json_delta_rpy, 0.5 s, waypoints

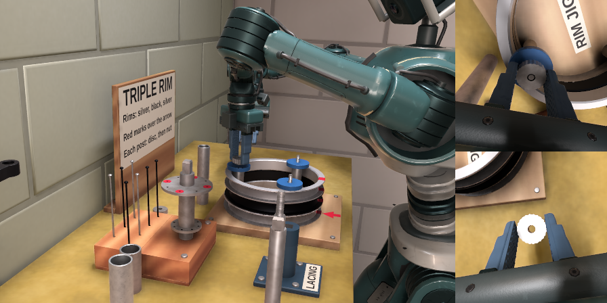R 429 -186 129, -5 50 -87, 99 11 0, 34. L 403 7 136, -2 1 -100, -77 64 2, 33. Base. Camera 176 1013 456, 24 -93 -29, -96 -26 4

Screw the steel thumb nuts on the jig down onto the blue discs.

{"right": {"position": {"x": 0.4, "y": -0.4, "z": 0.0}, "grip": 0.00}, "left": {"position": {"x": 0.2, "y": 0.0, "z": -2.1}, "rotation": {"roll": -1.6, "pitch": 0.3, "yaw": -62.7}, "grip": 0.01}, "base": {"forward": -0.1, "left": 0.0, "turn_left": 0.0}}
